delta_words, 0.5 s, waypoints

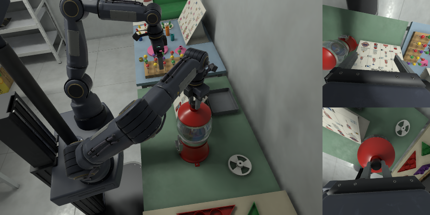R 69 675 595, 0 100 0, 61 0 -79, 28. L -74 628 853, 0 100 0, -19 0 98, 110. Base. Camera 1050, -8 75 65, 99 10 0

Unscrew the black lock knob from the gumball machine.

R up 3 cw 35 open 12 L right 0 B500500500
